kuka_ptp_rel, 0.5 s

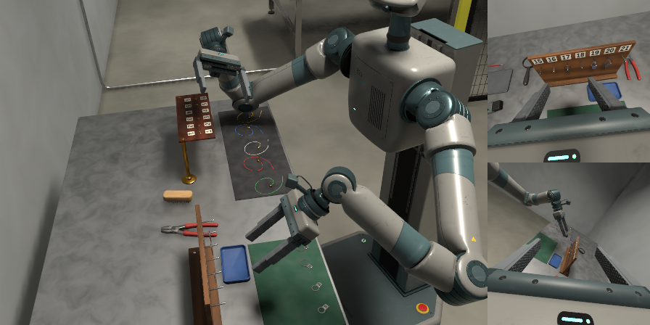R joints 43 35 -1 122 -76 80 -38, 530 -145 362, 21 95 -21, 92 -12 38, 128. L joints 43 54 -26 127 -128 83 34, 647 311 190, 72 -19 -67, -26 -97 0, 90. Torso joints 695. Camera 944 1062 1067, -28 -75 -60, -92 39 -5

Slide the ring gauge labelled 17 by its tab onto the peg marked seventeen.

; hold
